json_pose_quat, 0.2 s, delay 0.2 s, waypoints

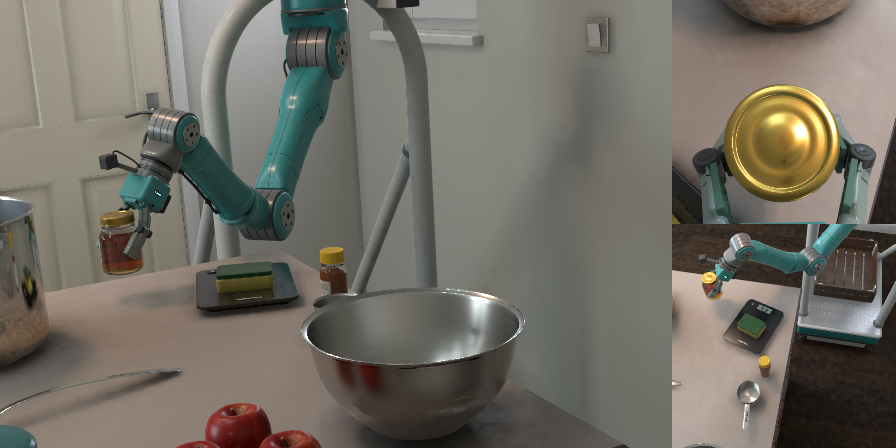R 791 -616 1005, 24 -59 -77, -92 -39 0, 69. Camera 2477 -962 1436, -89 40 -24, 42 90 -7
{"arm": {"position": [0.791, -0.616, 1.005], "rotation": [0.188, 0.784, -0.521, 0.280], "gripper": 0.069}}

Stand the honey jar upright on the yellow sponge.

{"arm": {"position": [0.791, -0.617, 1.028], "rotation": [0.186, 0.784, -0.522, 0.279], "gripper": 0.058}}
